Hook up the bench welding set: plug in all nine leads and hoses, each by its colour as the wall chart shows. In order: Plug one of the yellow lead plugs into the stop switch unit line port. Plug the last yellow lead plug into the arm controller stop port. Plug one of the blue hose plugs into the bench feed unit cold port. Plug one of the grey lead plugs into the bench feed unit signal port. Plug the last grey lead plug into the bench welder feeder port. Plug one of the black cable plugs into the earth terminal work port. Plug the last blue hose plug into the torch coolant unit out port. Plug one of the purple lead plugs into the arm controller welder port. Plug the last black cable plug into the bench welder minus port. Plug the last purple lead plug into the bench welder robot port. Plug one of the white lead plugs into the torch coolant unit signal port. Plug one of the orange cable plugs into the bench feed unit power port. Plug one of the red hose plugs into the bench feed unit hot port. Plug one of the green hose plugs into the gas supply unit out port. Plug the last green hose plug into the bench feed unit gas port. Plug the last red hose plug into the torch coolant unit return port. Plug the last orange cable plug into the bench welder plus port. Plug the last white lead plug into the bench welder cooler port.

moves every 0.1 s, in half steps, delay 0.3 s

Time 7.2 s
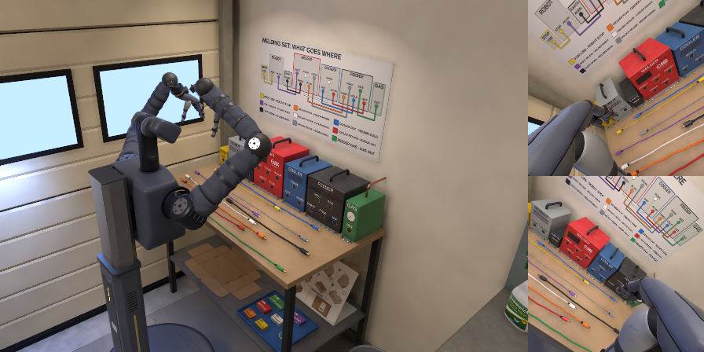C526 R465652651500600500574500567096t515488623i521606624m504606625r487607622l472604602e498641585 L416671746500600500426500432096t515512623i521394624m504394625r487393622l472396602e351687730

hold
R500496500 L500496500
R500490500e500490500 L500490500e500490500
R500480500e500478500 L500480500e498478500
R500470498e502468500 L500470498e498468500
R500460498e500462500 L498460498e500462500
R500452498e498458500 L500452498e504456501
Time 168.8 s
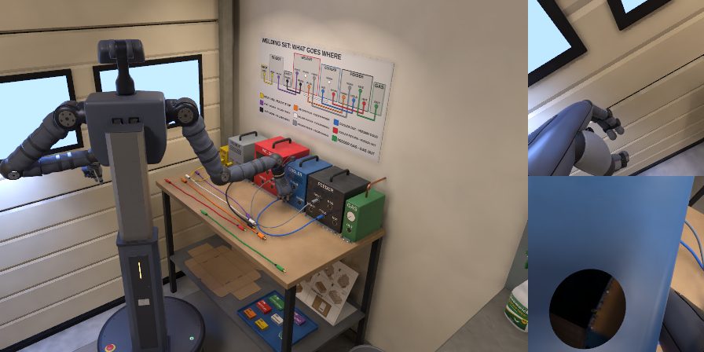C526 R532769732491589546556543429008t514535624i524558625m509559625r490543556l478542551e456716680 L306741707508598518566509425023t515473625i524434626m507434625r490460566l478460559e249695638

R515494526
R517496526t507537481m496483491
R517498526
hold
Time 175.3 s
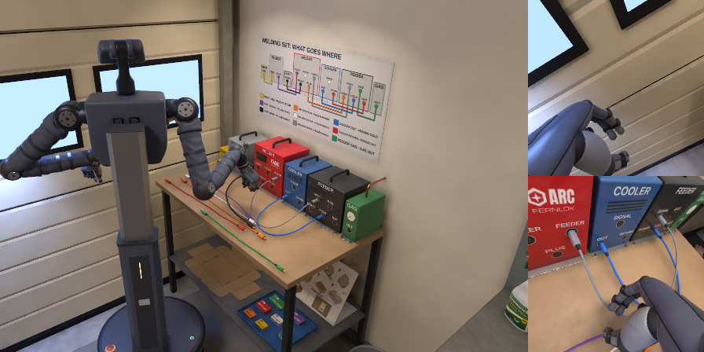C526 R484752725477594526594528479023t515528625i524565625m507566626r490540566l479539560e442714643 L304741705507598518568509427023t515473625i524434626m507434625r490460566l478460559e250695634

B500500554
L500500500 B500500542
B500500524
hold
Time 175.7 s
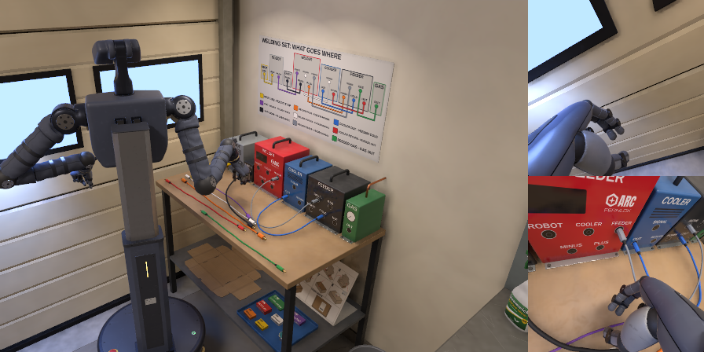C526 R471751742474594522596528494023t515528625i524565625m507566626r490540566l479539560e442714653 L296741694504598519578509439023t515473625i524434626m507434625r490460566l478460559e252694618

R502502498 L502500502
hold
hold
hold
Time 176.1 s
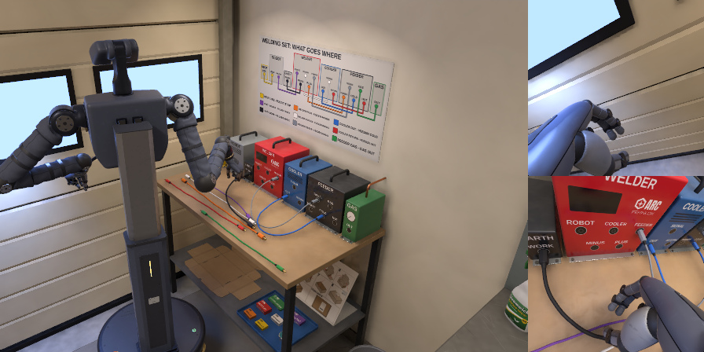C526 R465752748473594521596528499023t515528625i524565625m507566626r490540566l479539560e441714659 L293741690503598519582509444023t515473625i524434626m507434625r490460566l478460559e255695609

hold
R470504534501494496500e530494521
R442510567502486490500e542498549
R431514578501484488500e520512564
R429514578502484490500
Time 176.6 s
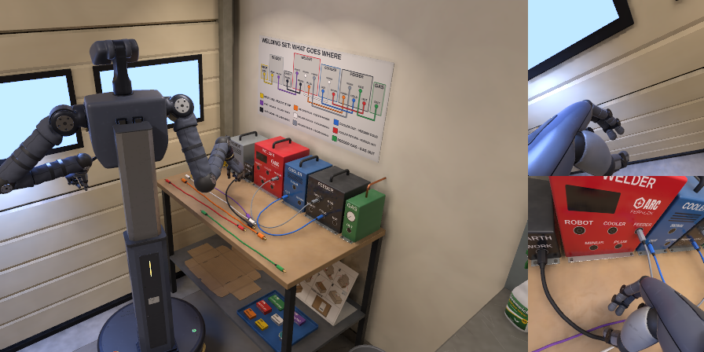C526 R464752748473594521596528500023t515528625i524565625m507566626r490540566l479539560e444714660 L293741690503598519582509443023t515473625i524434626m507434625r490460566l478460559e255695609

R429510578502482490500
R430510574502482490500
R432512575504484491500e478514571
R431512577504484491500e476510570
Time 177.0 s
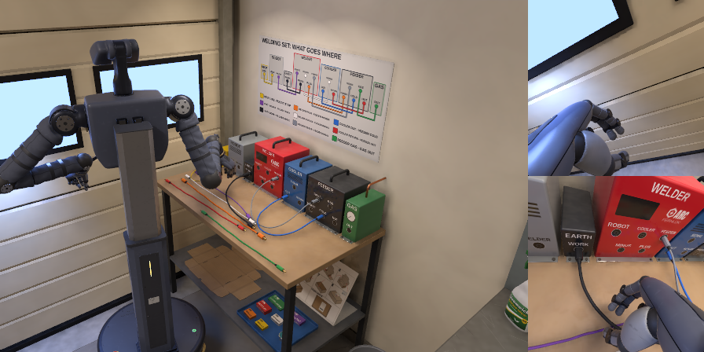C526 R449755765478596519597520512023t515528625i524565625m507566626r490540566l479539560e444717675 L293741690503598519582509443023t515473625i524434626m507434625r490460566l478460559e255695609

R431512577504484491500e472508569
R431512577506484491500e468506569
R430512574506484491500
R430510574506484491500
